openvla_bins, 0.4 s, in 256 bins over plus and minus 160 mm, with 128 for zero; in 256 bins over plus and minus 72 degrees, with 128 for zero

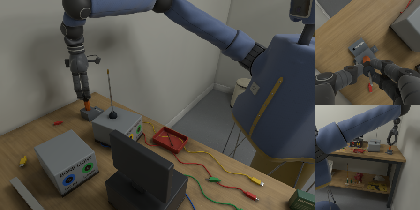R -313 -49 833, -1 87 49, 24 48 -84, 10, tips 0 -18 176, 15 14 178, -15 14 178. Base. Camera 552, 3 -84 -55

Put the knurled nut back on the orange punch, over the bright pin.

130 128 128 126 185 166 0 128 128 128 128 128 128 128 128 128 128 128 128
